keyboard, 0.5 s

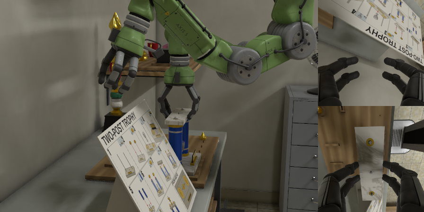R 64 318 1494, 0 100 0, 98 0 -20, 52, tips 18 -34 146, 18 34 146, -18 34 146, -18 -34 146. L -116 186 1164, -38 92 -12, 31 1 -95, 54, tips 18 35 134, 18 -35 134, -18 -34 134, -18 35 134. Base. Camera 1270, 0 19 98, 100 0 0

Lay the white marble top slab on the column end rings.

R> z14 thumb 0 -7 0 index 0 7 0 middle 0 9 0 ring 0 -7 0
